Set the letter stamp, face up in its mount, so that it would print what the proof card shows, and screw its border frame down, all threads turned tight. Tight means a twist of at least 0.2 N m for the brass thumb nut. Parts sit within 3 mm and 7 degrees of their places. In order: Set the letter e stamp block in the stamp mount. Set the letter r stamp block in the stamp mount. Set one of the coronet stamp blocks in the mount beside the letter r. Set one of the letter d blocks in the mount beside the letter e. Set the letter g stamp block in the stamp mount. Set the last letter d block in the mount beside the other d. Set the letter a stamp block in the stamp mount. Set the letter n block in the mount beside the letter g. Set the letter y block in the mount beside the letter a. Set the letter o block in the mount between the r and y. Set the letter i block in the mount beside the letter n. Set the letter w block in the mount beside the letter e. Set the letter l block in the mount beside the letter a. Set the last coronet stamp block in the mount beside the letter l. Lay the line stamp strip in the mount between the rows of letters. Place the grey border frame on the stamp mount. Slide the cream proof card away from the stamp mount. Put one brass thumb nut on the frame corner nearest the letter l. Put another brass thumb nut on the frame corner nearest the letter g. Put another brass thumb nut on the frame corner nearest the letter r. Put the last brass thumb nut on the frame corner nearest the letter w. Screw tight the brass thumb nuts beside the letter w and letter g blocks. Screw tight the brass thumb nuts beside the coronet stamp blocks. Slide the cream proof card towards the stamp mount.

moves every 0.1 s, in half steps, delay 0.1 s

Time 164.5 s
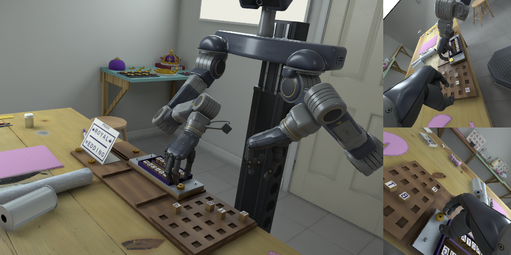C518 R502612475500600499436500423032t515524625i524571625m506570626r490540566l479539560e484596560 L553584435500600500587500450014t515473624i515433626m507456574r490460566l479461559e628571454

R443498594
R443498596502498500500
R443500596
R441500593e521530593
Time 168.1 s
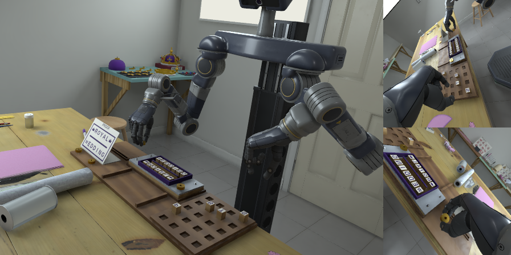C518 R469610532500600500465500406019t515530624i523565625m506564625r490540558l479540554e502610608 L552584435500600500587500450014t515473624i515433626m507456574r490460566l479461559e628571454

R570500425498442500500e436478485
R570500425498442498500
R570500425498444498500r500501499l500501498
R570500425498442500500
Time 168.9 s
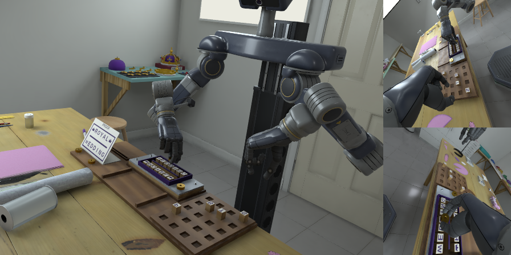C518 R501610497499600501554501416019t515530624i523565625m506564625r490542556l478542551e475597585 L552584435500600500587500450014t515473624i515433626m507456574r490460566l479461559e628571454

R568500424498444500500e473454406
R567502428498446498500
R555510440498454498500
R540516458498466500500
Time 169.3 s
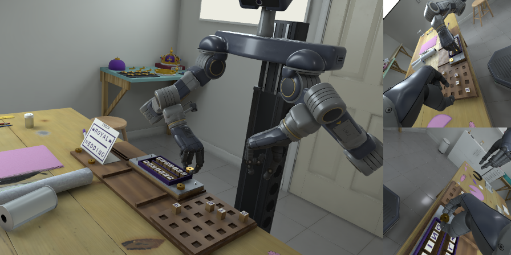C518 R513611483500600501579501439019t515530624i523565625m506564625r490542556l478542551e472587565 L553584435500600500587500450014t515473624i515433626m507456574r490460566l479461559e628571454

R520518479496482499500
R505516495
R500510502498498500500
hold
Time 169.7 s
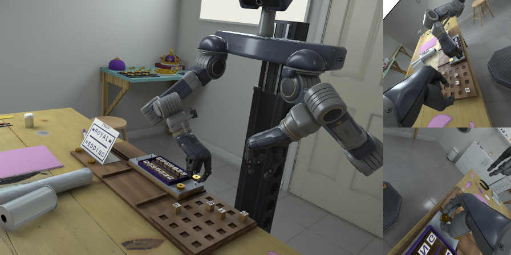C518 R516614480500600500584500446019t515530624i523565625m506564625r490542556l478542551e474587562 L552584435500600500587500450014t515473624i515433626m507456574r490460566l479461559e629571454

R502500502500500500500
hold
hold
R499500504
R497502504
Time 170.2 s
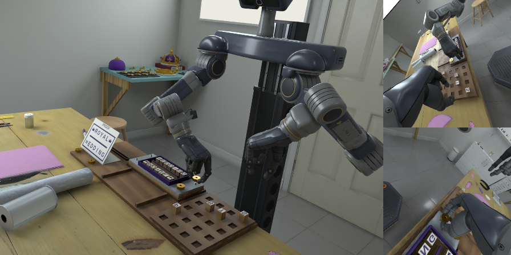C518 R516614480500600500584500446019t515530624i523565625m506564625r490542556l478542551e474587562 L553584435500600500587500450014t515473624i515433626m507456574r490460566l479461559e629571454

R498506502
R500508502
R502508502
R500506502500506500500
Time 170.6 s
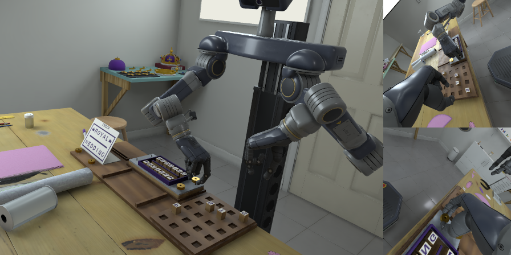C518 R516616480500600500584500446019t515530624i523565625m506564625r490542556l478542551e474588562 L552584435500600500587500450014t515473624i515433626m507456574r490460566l479461559e628571454

R499504504500528500500
R501502504500554500500
R501500504500580500500
R501500504500598502500
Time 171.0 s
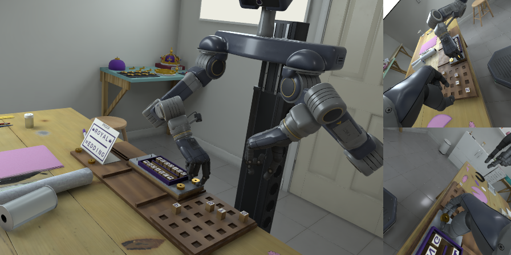C518 R516617480500600500565500424019t515531624i523565625m506565625r490542556l478542551e476594568 L553584435500600500587500450014t515473624i515433626m507456574r490460566l479461559e629571454

R501500504500604500500
R501500504500606500500e539528495
R502500502500608502500
R502500502500604502500
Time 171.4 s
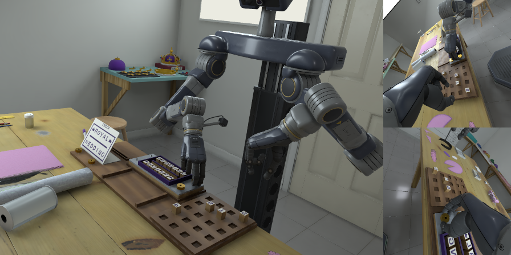C518 R516617480500600500493500400019t514531624i524565625m506565625r490542556l478542551e485600567 L553584435500600500587500450014t515473624i515433626m507456574r490460566l479461559e628571454

R502500502500590500500
R502500502500570502500e527492452
R501498504500538502500
R501498504500512500500
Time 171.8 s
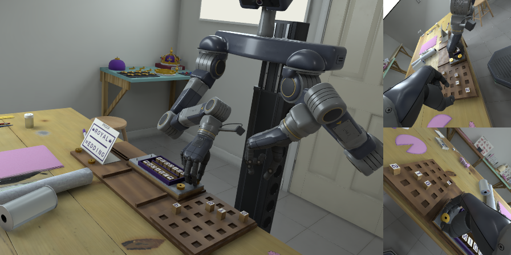C518 R517617480500600499438499422019t514531624i523565625m506565625r490542556l478542551e491600559 L553584435500600500587500450014t515473624i515433626m507456574r490460566l479461559e628571454

R499500504502502500500
Rt501505499i500496499r500501500
hold
R502498502500500500500t500504499i500497499m500497499
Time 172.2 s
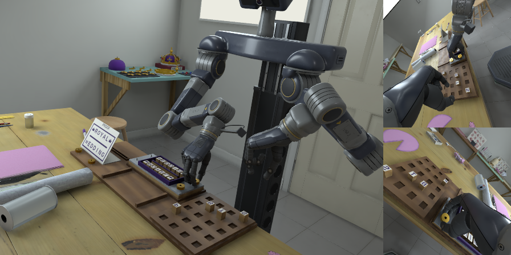C518 R516617480500600500436500423019t515530624i524565625m506565625r490543556l478542551e492599558 L553584435500600500587500450014t515473624i515433626m507456574r490460566l479461559e628571454

Rt500501500i499499500m500499500r500499500
Rt500499500i499501500m500501500
Rt500498500i500503500m500502500
Rt500497500i500504500m500503500
Rt500496500i500504500m500504500
hold
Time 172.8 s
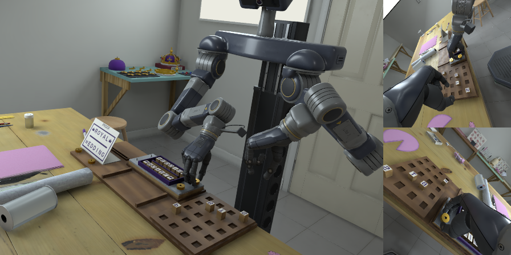C518 R517617480500600500436500423027t515527624i524569625m506568625r490542556l478542551e492599558 L553584435500600500587500450014t515473624i515433626m507456574r490460566l479461559e628571454

Rt500497500i500501500r500500503l500499503
Rr500499504
Rt500498500r500497505l501498506
R500496502r500499506l501499504
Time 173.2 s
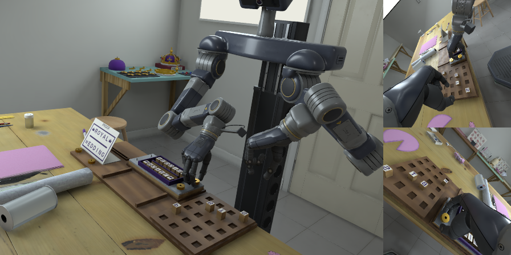C518 R517617480500600500436500423031t515525624i524570625m506570625r490541559l478540553e492599558 L553584435500600500587500450014t515473624i515433626m507456574r490460566l479461559e628571454

R499486504
R497478504r500501503l500500502
R485474506500494500500r500500502
R468476511500488500500l500500502
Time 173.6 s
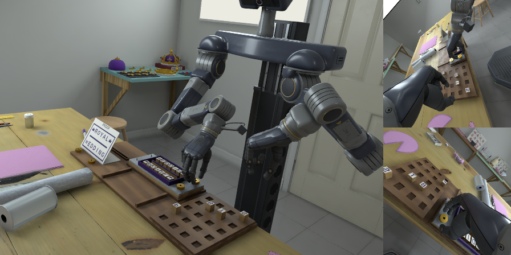C518 R516614480500600500436500423032t514524624i524570625m506570625r490540565l478539558e491598557 L553584435500600500587500450014t515473624i515433626m507456574r490460566l479461559e628571454

R438486520500480500500r500500501
R414496526500472500500
R404498530500466500500e464510579
R402498530500466500500e467504575
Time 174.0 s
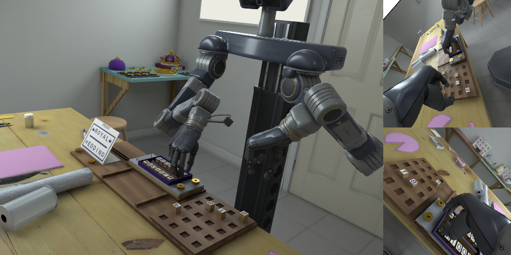C518 R501611484500600500451500413032t514524624i524570625m506570625r490540566l478540559e484600571 L552584435500600500587500450014t515473624i515433626m507456574r490460566l479461559e628571454

R402500530500466500500e474500569
R400500529500466500500e476496559
R400498529500466500500
R400498529500464500500
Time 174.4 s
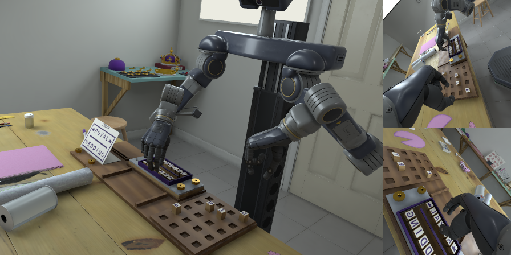C518 R479611490500600500475500403032t514524624i524570625m506570625r490540566l478540559e478599584 L553584435500600500587500450014t515473624i515433626m507456574r490460566l479461559e629572454

R400498529498464500500
R400500529498466500500
R400500529500466502500
R402498530500466502500
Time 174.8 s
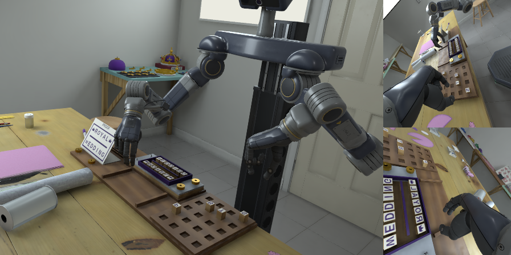C518 R457611496500600500501500400032t514524624i524570625m506570625r490540566l478540559e471594589 L552584435500600500587500450014t515473624i515433626m507456574r490460566l479461559e629571454

R405500534500468500500
R407506543500474500500
R412510552500480500500e472466509
R420514555500484502500e476468510
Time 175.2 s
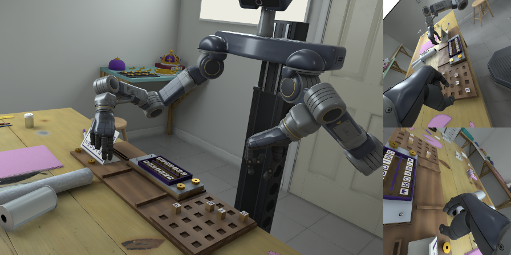C518 R436612504501600500522500402032t514524624i524570625m506570625r490540566l478540559e465586590 L552584435500600500587500450014t515473624i515433626m507456574r490460566l479461559e629571454

R442516543500488502500
R467516525
R486508512
hold
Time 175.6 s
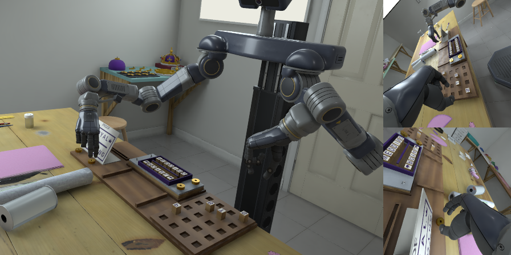C518 R425616512500600500529500404032t514524624i524570625m506570625r490540566l478540559e463584591 L552584435500600500587500450014t515473624i515433626m507456574r490460566l479461559e629571454

hold
hold
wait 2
R504500501
hold
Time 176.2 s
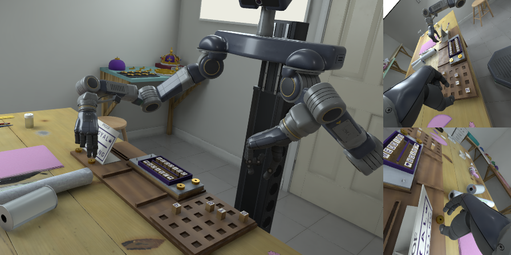C518 R425616512500600500529500404032t514524624i524570625m506570625r490540566l478540559e463584591 L552584435500600500587500450014t515473624i515433626m507456574r490460566l479461559e629571454

hold
hold
R500508498
R500518498
R500526498
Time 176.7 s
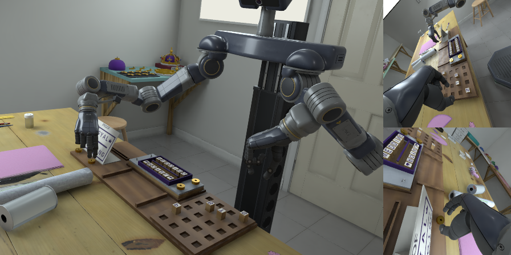C518 R425617511500600500529500404032t514524624i524570625m506570625r490540566l478540559e463584591 L552584435500600500587500450014t515473624i515433626m507456574r490460566l479461559e629571454

R500528500t501503500i500496500m500495500
R502524502t501504500i500495500
R502516502i500495500m500495500
Rt500503500i500495500m500495500
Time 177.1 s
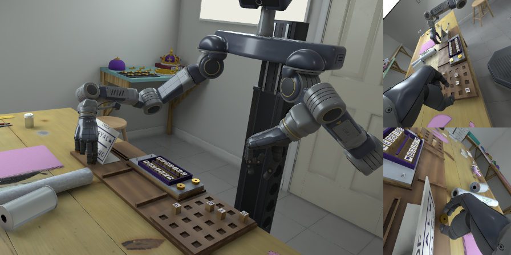C518 R425623511500600500529500404025t515526624i524567625m506566625r490540566l478540559e465586591 L552584435500600500587500450014t515473624i515433626m507456574r490460566l479461559e629571454

Rt500503500i500496500
Rt500503500m500499500
Rm500498499
R500486502t500507498i499497499m500496498r500500497l501500498
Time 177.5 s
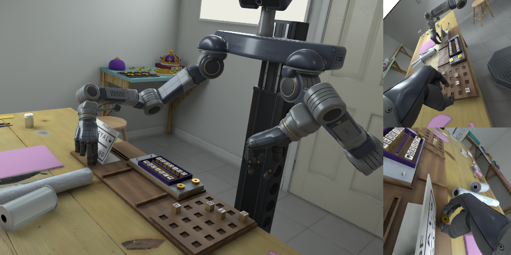C518 R425623511500600500529500404021t515528624i524563626m507564626r490540566l478540559e465586591 L552584435500600500587500450014t515473624i515433626m507456574r490460566l479461559e629571454

R502472500t500507498
R509458493t500509498i499495498m500494498r500500497l501501497
R519450483r500500497
R537450464i500495499l500500498
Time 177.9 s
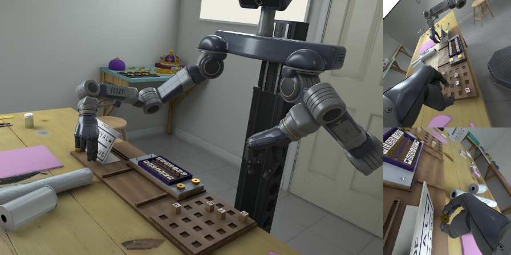C518 R426617510500600500529500404019t515528624i523562625m507563625r490540563l479540556e463584590 L552584435500600500587500450014t515473624i515433626m507456574r490460566l479461559e629571454

R554458446500498500500t501509498i500496499r500500497l500500498e492488474
R567474442500494500500e497494473
R573486456500490500500r500501497l500501498e504504478
R577494499500478500500e512516502
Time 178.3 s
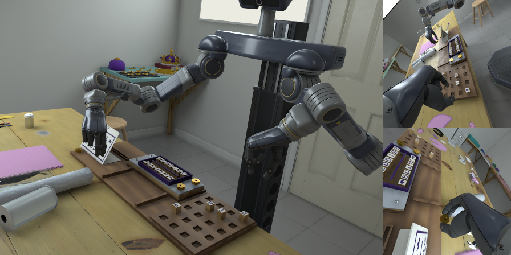C518 R438609499500600500532500405019t515528624i524562625m507563625r490540560l479540554e463583585 L552584435500600500587500450014t515473624i515433626m507456574r490460566l479461559e629571454

R578500542500464498500e516524525
R576502564498458498500m499496499r500501498l500501498e518528536
R574506565498458498500e521528534
R565514558500462500500e521526530
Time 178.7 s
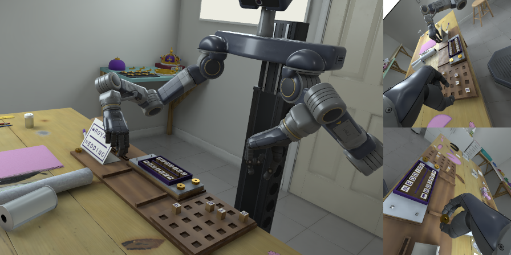C518 R455609507500600500555500417019t515528624i524562625m506563625r490541557l478542552e467589592 L552584435500600500587500450014t515473624i515433626m507456574r490460566l479461559e629572454

R553520548500470500500r500501499
R529520529500482498500
R510518512
hold
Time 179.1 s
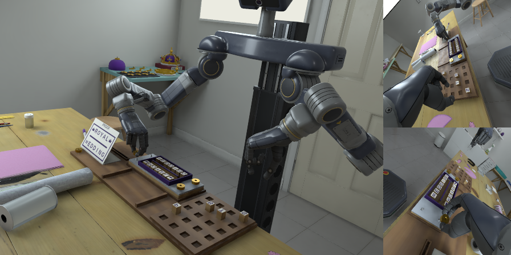C518 R464613515500600499569500428019t515528624i524562625m506563626r490542556l478542551e471593595 L552584435500600500587500450014t515473624i515433626m507456574r490460566l479461559e628572454

R500502502
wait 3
R500500502
hold
R500498502
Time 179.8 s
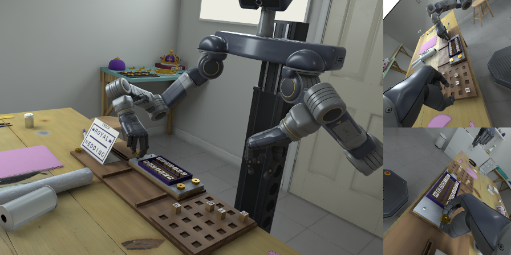C518 R464614515500600500569500428019t515528624i524562625m506563626r490542556l478542551e471594595 L552584435500600500587500450014t515473624i515433626m507456574r490460566l479461559e628572454

R500498502
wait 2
R502500502
R502502500
R502506500
R502508500
R500508502
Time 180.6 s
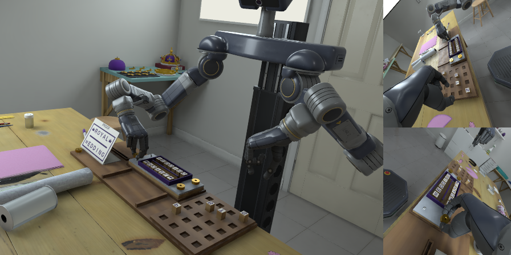C518 R464615515500600500569500428019t515528624i524562625m506563626r490542556l478542551e471594595 L552584435500600500587500450014t515473624i515433626m507456574r490460566l479461559e628572454

R500506502500504500500
R502504502500526500500
R502502502500554500500
R500500502500580502500
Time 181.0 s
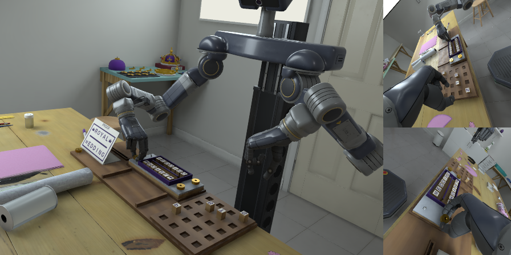C518 R464617515500600500559500419019t515529624i524562625m506563626r490542556l478542551e476598598 L552584435500600500587500450014t515473624i515433626m507456574r490460566l479461559e628572454

R500500502500598502500
R500500502500606500500
R500500502500606500500
R500500502500606500500e557528485
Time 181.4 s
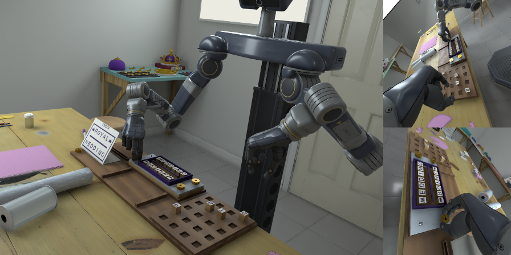C518 R464617515500600500489500401019t515529624i524562625m506563626r490542556l478542551e492608600 L553584435500600500587500450014t515473624i515433626m507456574r490460566l479461559e628572454

R499500504500604500500
R499500504500590500500
R500498502500568502500
R500498502500538502500t500508498m500494498
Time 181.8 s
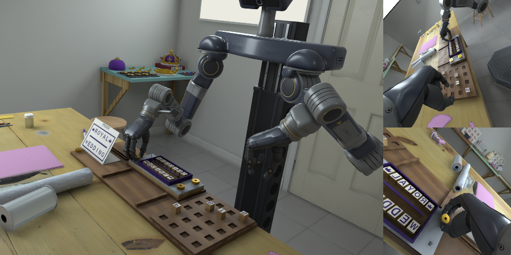C518 R464617514500600500427500431019t515529624i524562625m506563626r490542556l478542551e497611594 L553584435500600500587500450014t515473624i515433626m507456574r490460566l479461559e628571454

R499498504500514500500
hold
hold
hold
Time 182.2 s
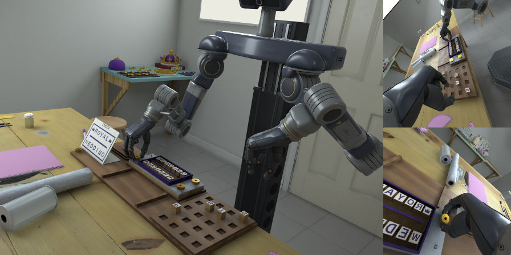C518 R464617514500600500420500440019t515529624i524562625m506563626r490542556l478542551e497611594 L552584435500600500587500450014t515473624i515433626m507456574r490460566l479461559e628571454

Lt500504501i500495501m499500504
Lt499515502i501483502m499499519
Lt500529501i504471501m497472544
Lt500533498i507469498m498448546
Lt501525497i506478496m501446529
